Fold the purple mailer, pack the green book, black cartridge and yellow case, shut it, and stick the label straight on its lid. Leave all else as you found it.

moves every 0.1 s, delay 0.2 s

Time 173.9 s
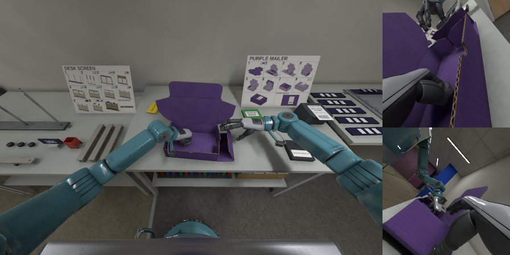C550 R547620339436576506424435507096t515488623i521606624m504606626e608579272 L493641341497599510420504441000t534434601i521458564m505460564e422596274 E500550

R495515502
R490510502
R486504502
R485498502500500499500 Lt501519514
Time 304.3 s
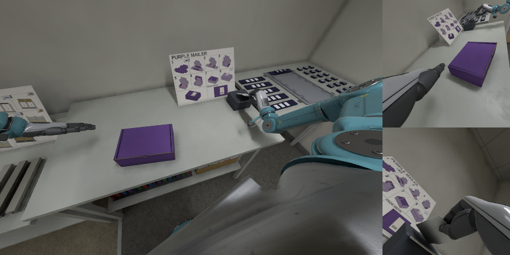C550 R584603397491546588496411546000t516543623i519552625m504551625e612546309 L389604314524594474465484408028t555396574i526360601m504347602e391535242 E467550

R500474500498499500500t501524488
R500485500
hold
R500500501500500500500
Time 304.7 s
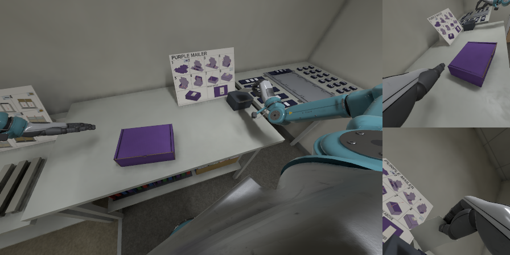C550 R584593397491549587495413549000t516543623i519552625m504551625e617540302 L389604314524594474465484408028t555396574i526359601m504347602e391535242 E467550

hold
R499500499
R484500491500501500500t500524488 L501500501502503502500
R465500482 L502501503504508503500
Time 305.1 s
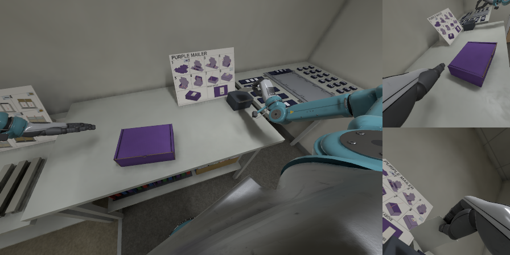C550 R584593397491549587495413549000t516543623i519552625m504551625e617540302 L389604314524594474465484408028t555396574i526359601m504347602e391535242 E467550

R452500476500502500500 L502501505505510504500i500501500
R450500475500502500500 L502502505505511505500i501497496
R449501475500502500500 L503501505505511505500
R450500475500502500500 L503501504505511505500
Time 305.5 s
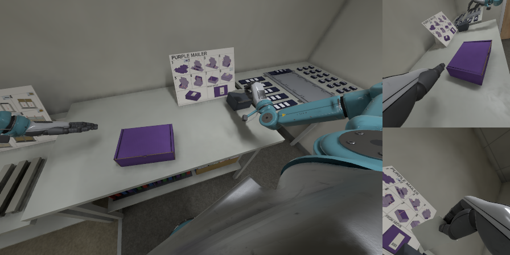C550 R567593388493549587496413549000t516543623i519552625m504551625e615542305 L389605316516596478454487412027t555396574i526361603m504347602e391536243 E467550

R450500475 L503501504505510505500
R450500474500502500500t499524489e475517525 L503501504505510505500i500497496
R450500474e469518528 L503501505505510504500
R449499475500502500500 L502501505505511504500i500501500
